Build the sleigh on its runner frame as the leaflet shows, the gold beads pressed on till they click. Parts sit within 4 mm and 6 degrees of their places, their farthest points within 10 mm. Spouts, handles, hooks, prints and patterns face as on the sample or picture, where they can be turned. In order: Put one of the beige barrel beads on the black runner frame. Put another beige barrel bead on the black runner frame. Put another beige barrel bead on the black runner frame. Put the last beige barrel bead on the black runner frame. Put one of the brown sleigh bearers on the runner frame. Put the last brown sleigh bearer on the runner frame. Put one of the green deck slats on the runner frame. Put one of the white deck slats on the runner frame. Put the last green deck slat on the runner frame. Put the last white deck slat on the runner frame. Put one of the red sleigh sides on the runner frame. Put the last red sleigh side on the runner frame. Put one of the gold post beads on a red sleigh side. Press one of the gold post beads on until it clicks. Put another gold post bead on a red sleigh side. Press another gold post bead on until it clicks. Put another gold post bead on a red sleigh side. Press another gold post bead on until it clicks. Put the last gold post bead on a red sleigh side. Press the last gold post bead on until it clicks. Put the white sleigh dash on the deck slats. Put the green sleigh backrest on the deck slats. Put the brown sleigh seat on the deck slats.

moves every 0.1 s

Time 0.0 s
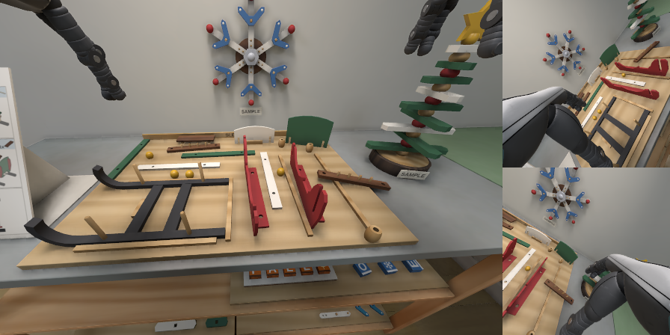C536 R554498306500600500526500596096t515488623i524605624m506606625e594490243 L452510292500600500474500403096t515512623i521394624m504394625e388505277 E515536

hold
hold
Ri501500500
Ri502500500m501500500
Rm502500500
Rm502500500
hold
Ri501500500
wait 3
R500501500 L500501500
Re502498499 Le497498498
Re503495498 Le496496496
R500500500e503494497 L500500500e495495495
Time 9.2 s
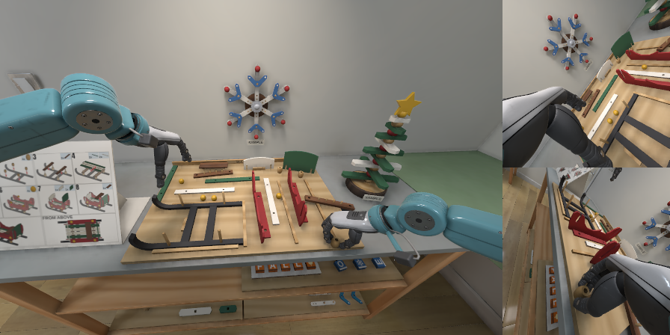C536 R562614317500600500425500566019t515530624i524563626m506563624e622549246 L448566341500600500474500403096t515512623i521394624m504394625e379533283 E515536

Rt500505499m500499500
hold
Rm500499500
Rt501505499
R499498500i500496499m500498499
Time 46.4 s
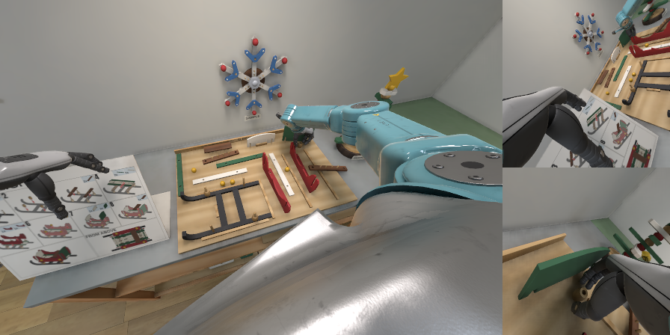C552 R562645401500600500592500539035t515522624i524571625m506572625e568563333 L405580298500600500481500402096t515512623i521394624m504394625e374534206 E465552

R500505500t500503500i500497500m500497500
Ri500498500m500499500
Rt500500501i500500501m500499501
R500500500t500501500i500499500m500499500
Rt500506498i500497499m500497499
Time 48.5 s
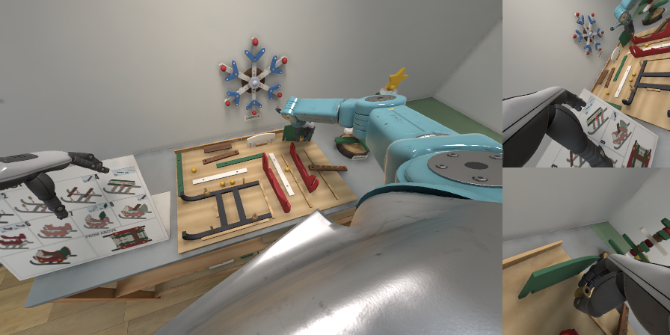C552 R560636400500600500591500542018t515530624i524563625m507563625e574558333 L405580298500600500481500402096t515512623i521394624m504394625e374534206 E465552

R483456485499488500500t501506499m500496499
R478461481500485500500
R474470478500482500500t501507498i499497499
R473479476499481500500e513487496
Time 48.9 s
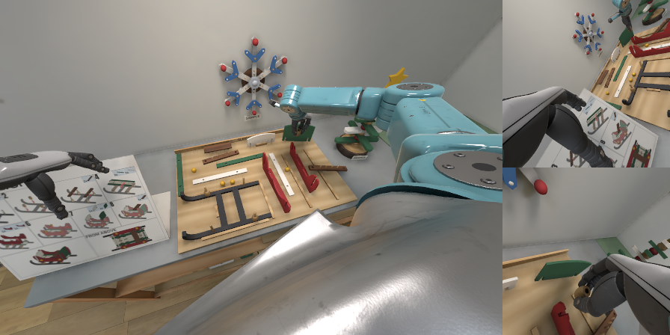C552 R552619392501600501580499560018t516530624i524563625m507563625e584551330 L405580298500600500481500402096t515512623i521394624m504394625e374534206 E465552

R473485476499482500500m499496498
R473489477499482500500
R473493477499481501500t500506499m500496499
R473495477500481501500t500504499i500498499m500497499
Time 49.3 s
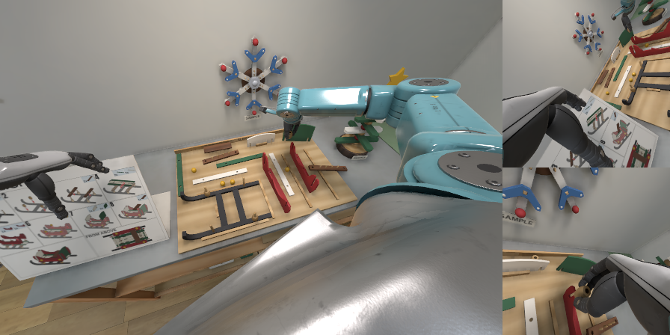C552 R540614382500600500560500580018t516530624i523563625m506563625e588548329 L405581298500600500481500402096t515512623i521394624m504394625e374534206 E465552

R473498476500482500500i500498500
R473499477500482500500t500505499
R473500477499481500500
R473501477499481500500
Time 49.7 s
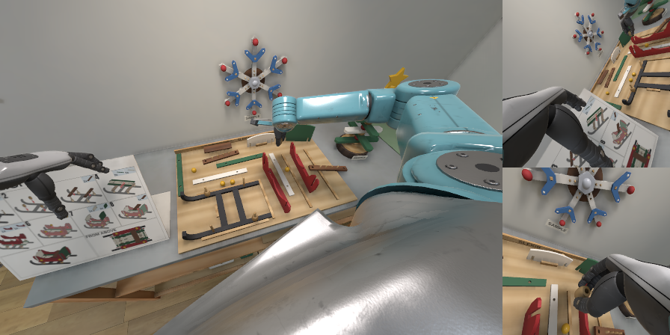C552 R527613371501600500532500595018t515530624i524563625m506563625e588548328 L405581298500600500481500402096t515512623i521394624m504394625e374534206 E465552

R473502476500482501500
R473503477500482501500e495500503
R473504477500481500500
R473504477499481500500
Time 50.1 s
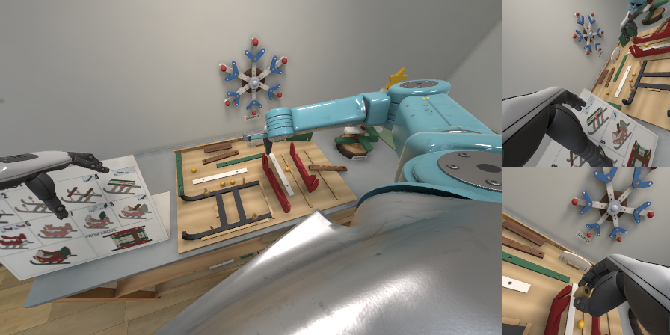C552 R516614362500600501509499600018t515530624i524563625m506563625e586549330 L405581298500600500481500402096t515512623i521394624m504394625e374534206 E465552

R473505476499482500500
R473505477500482500500
R473507477500481501500
R473509477499481501500
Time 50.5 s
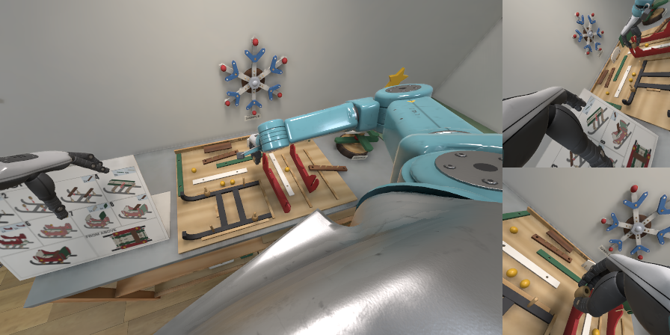C552 R503617351500600500477500597018t515530624i524563625m506563625e582552331 L405581298500600500481500402096t515512623i521394624m504394625e374534206 E465552

R473512476500482500500
R475516478500483500500e484508505
R481520483500487500500
R488520490500492500500
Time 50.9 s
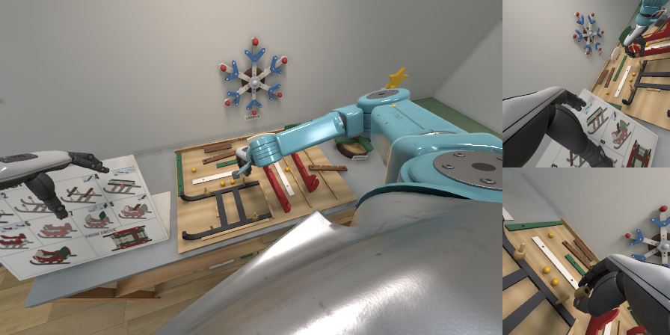C552 R494623343500600500458500591018t515530624i524563625m506563625e575556333 L405580298500600500481500402096t515512623i521394624m504394625e375534206 E465552

R494513495500496500500
hold
hold
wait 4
R500501500500499501500
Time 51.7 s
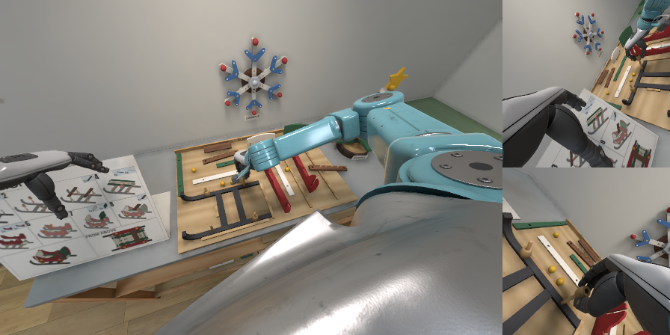C552 R493626342500600500455500589018t515530624i524563625m506563625e574558333 L405580298500600500481500402096t515512623i521394624m504394625e374534206 E465552

R500503500
R500505500
R500505500
R500505500t499505499
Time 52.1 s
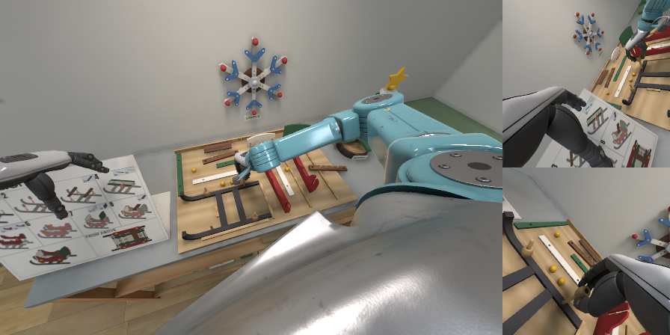C552 R493628342499600500454500589018t515530624i524563625m506563625e574558332 L405580298500600500481500402096t515512623i521394624m504394625e374534206 E465552

R500506500
R500506500
R500506500
R500506500
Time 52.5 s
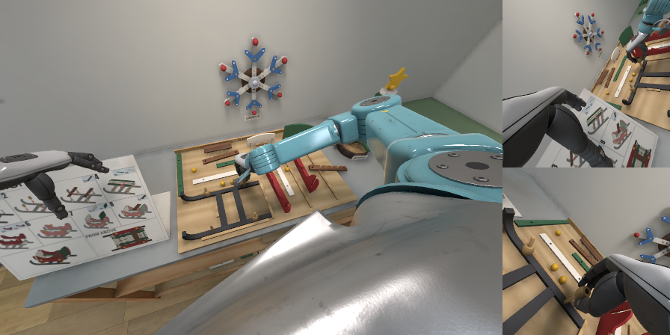C552 R493630342499600500454500589018t514530624i524562625m506563625e574560332 L405580298500600500481500402096t515512623i521394624m504394625e374534206 E465552

R500506500
R500505500
R500505500
R500506501
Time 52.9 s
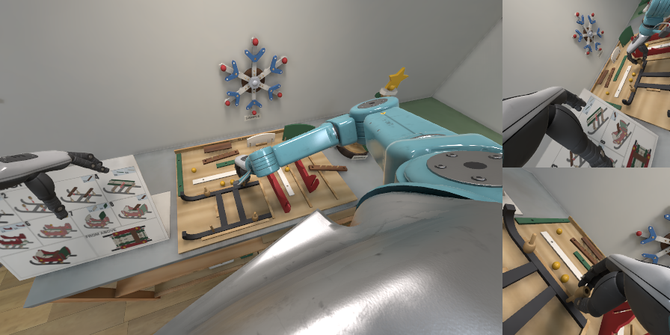C552 R493633342499600500454500589018t514530624i524562625m506563625e573561332 L405580298500600500481500402096t515512623i521394624m504394625e374534206 E465552

R500506501
R500505500
R500505500
R500506500
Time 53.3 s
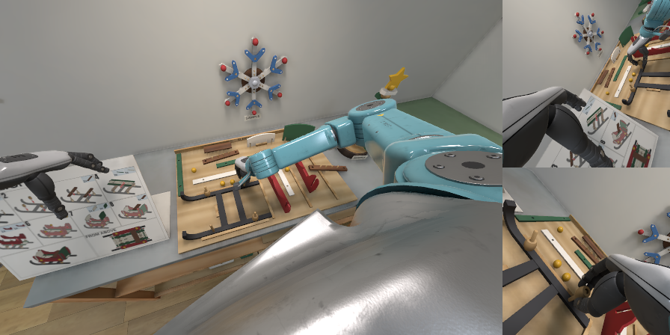C552 R493635342499600500454500589018t514530624i524562625m506563625e573562332 L405580298500600500481500402096t515512623i521394624m504394625e374534206 E465552

R500506500
R500506500
R500506500
R500505500
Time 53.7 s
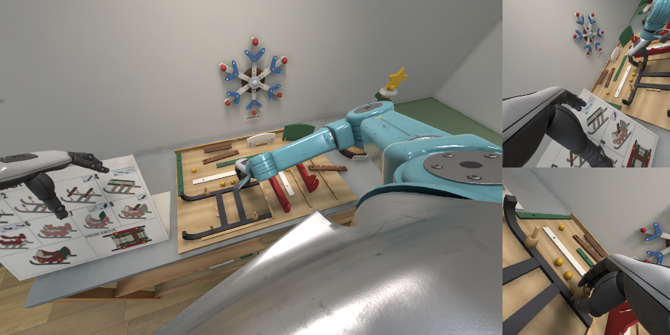C552 R493638342499600500454500589018t514530624i524562625m506563625e572563331 L405580298500600500481500402096t515512623i521394624m504394625e374534206 E465552

R500505500
R500506500
R500506500
R500506500
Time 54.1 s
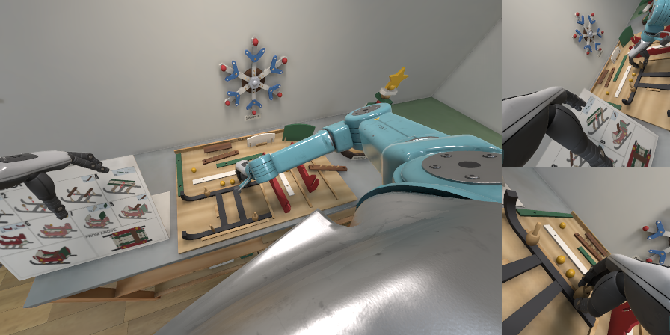C552 R493640342499600500454500589018t514530624i524562625m506563625e572564331 L405580298500600500481500402096t515512623i521394624m504394625e374534206 E465552

R500505500
R500505500
R500506500t501506499e497500501
R500505500
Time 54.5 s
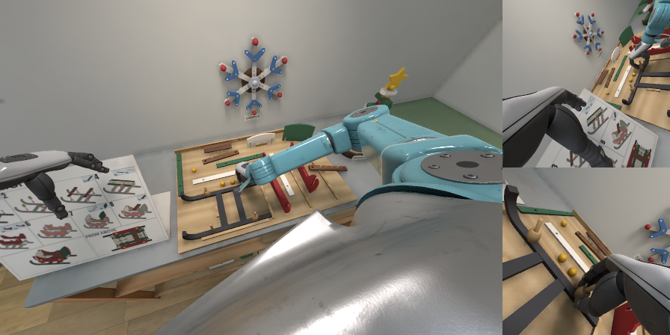C552 R493642342499600500454500589018t514530624i524562625m506563625e571565331 L405580298500600500481500402096t515512623i521394624m504394625e374534206 E465552

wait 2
Rt501504499i500499500m500498500
R500499500t500501500m500499500
R500498500t500499500i500501500m500501500
R500498500t500498500i500501500
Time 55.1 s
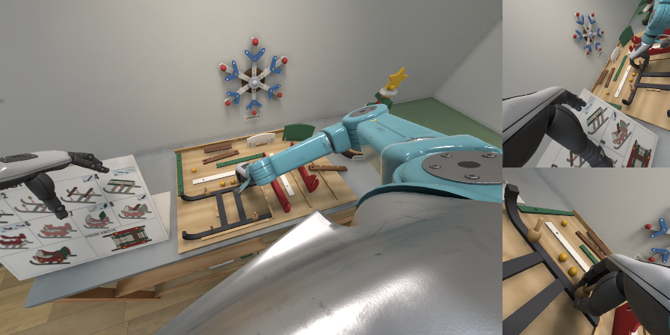C552 R493643342499600500454500589019t515529625i524563626m506563625e571565331 L405580298500600500481500402096t515512623i521394624m504394625e374534206 E465552

R500498500t500498500i500502500m500502500
R500498500t500498500i500503500m500503500
Rt500495500i500506500m500506500
Rt500493500i500508500m500508500
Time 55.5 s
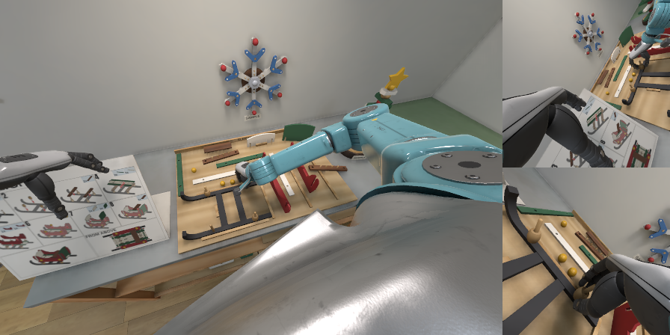C552 R493642342499600500454500589026t514526624i524567626m506567625e571565331 L405580298500600500481500402096t515512623i521394624m504394625e374534206 E465552

hold
hold
Rt501498500
R500495501t501499500
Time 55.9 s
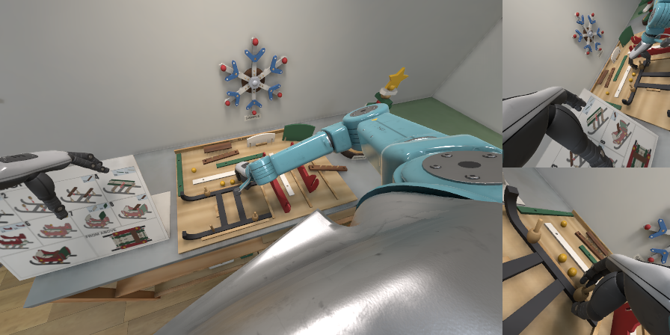C552 R493642342499600500454499589037t514521624i524573626m506573625e571565331 L405580298500600500481500402096t515512623i521394624m504394625e374534206 E465552

R501481502500501500500
R503467506500504500500
R505459513499509501500
R508458521499514501500
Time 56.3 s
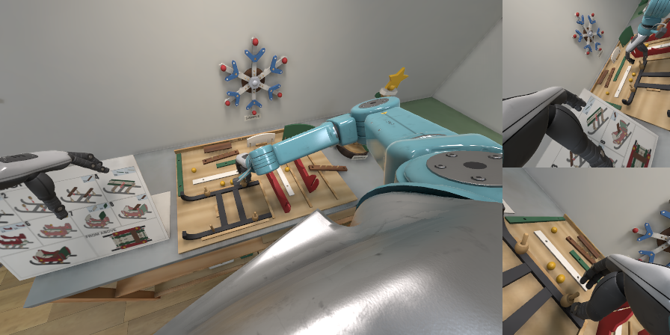C552 R494632344499600500458499591038t515520624i524573626m506573625e574559332 L405580298500600500481500402096t515512623i521394624m504394625e374534206 E465552

R510465526499518501500e505482504
R511475528500519502500e502486503
R511482530500520502500
R511487530500520501500
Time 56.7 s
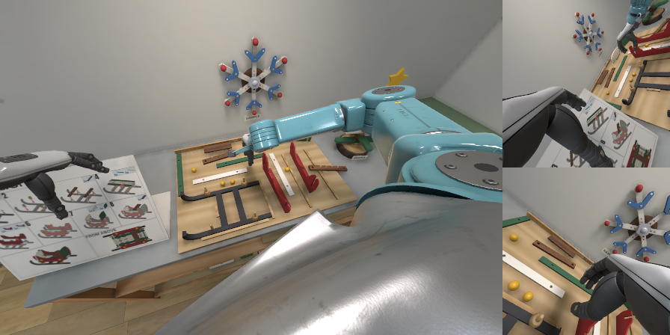C552 R498618357496600500487500599038t515520624i524573626m506573625e576554333 L405580298500600500481500402096t515512623i521394624m504394625e374534206 E465552

R511491529500519501500
R511494529500519501500
R512496529500520502500
R512497528501520502500
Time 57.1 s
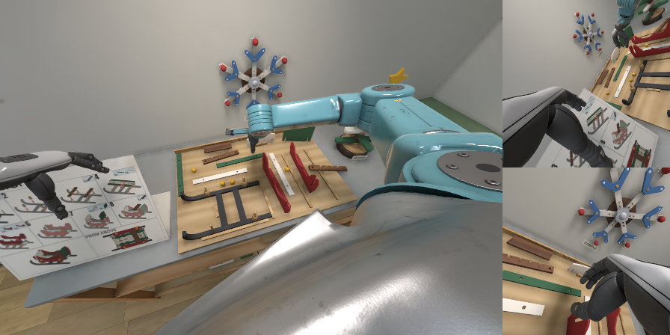C552 R503615369494600501516500599038t515520624i524573626m506573625e574553334 L405580298500600500481500402096t515512623i521394624m504394625e374534206 E465552

R511498528501519501500
R511500529501519501500
R511501529501520502500e488499504
R511502528501520502500
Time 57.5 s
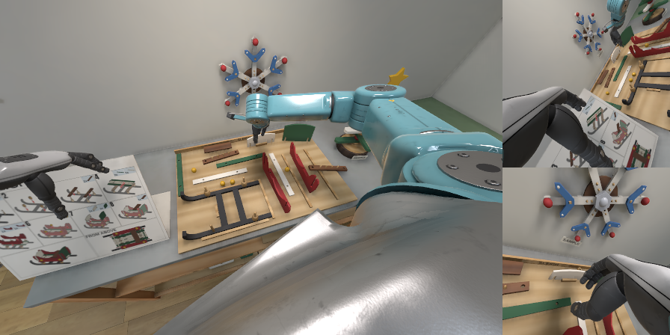C552 R508615380492600503540500591038t515520624i524573626m506573625e570553335 L405580298500600500481500402096t515512623i521394624m504394625e374534206 E465552

R511502529501519501500
R511504528501519501500
R511505528501519501500
R511507528502519501500
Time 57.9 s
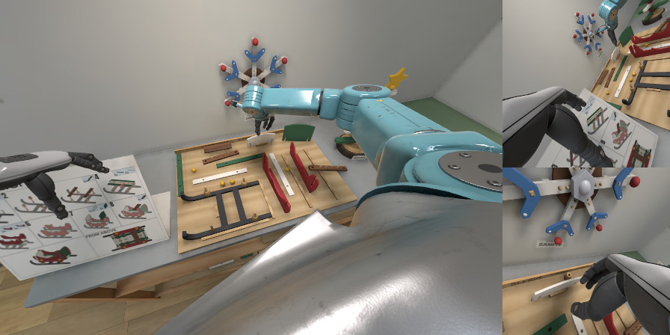C552 R513616394492599507568501574038t515520624i524573626m506573625e563555337 L405580298500600500481500402096t515512623i521394624m504394625e374534206 E465552

R511509529502519501500
R511512529502520501500
R510515529502520501500
R509515524502516501500
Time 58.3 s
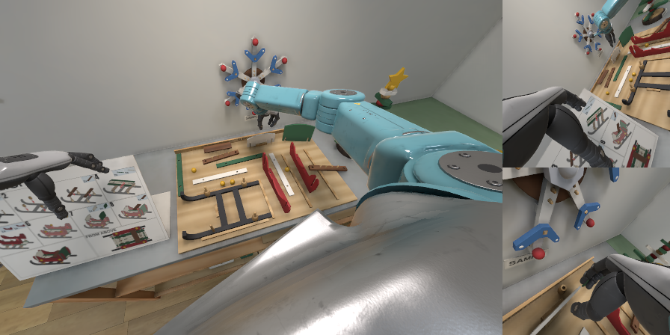C552 R517620405492599511584501554038t515520624i524573626m506573625e550558337 L405580298500600500481500402096t515512623i521394624m504394625e374534206 E465552

R505508512501509500500
R502502503
hold
hold
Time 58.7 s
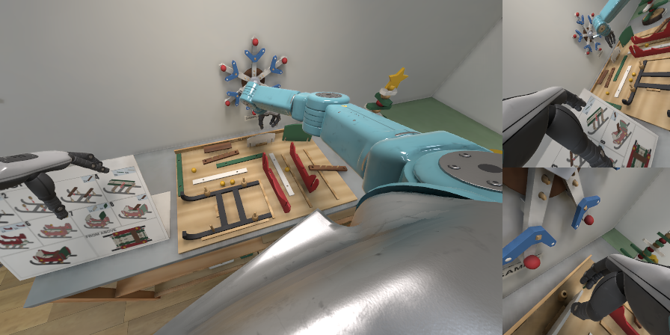C552 R519623410493599513590501544038t515520624i524573626m506573625e544559337 L405580298500600500481500402096t515512623i521394624m504394625e374534207 E465552

R500500501
hold
R499499500e504501503 L500499500e499503500
Re507503504 Le499506501
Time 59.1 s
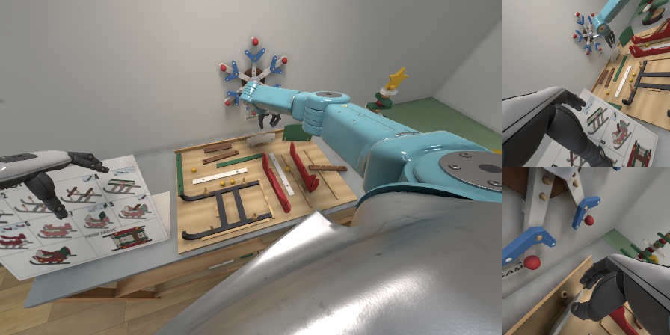C552 R519622410493599513590500544038t515520624i524573626m506573625e545558337 L405580298500600500481500402096t515512623i521394624m504394625e374534206 E465552

R500499500e508506504 L500499500e499508501
Re508508504 Le498509501
Re509510505 Le498510502
Re509511505 Le498511502
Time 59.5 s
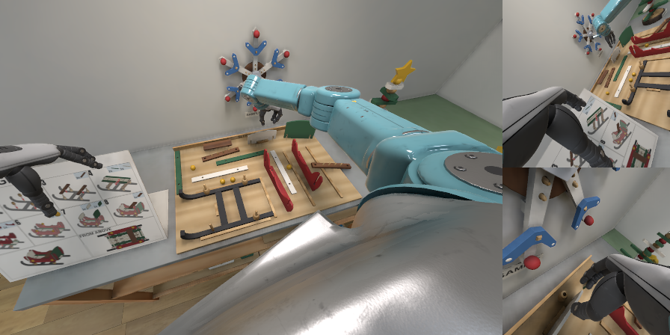C552 R520617409493599513590500544038t515520624i524573626m506573625e549556338 L406574297500600500481500402096t515512623i521394624m504394625e374532206 E465552

Re509511505 Le498512503
Re508512506 Le498513503
Re508513506 Le498514504
Re507513506 Le498514504
